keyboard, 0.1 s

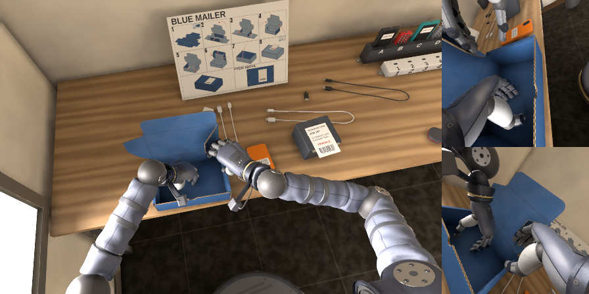R -15 852 377, -30 90 31, -62 -43 65, 47, tips 15 16 124, 22 79 126, 4 76 125, -12 78 121, -28 80 110. L -125 954 333, -13 98 -12, -72 -18 -67, 47, tips 15 -16 125, 21 -78 125, 4 -77 125, -12 -78 121, -28 -80 109. Base. Camera 1777, -1 89 45, 100 1 0

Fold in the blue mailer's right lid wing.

R> a8 r1 w7 e3 index -1 0 0 middle 0 0 1 L> z7
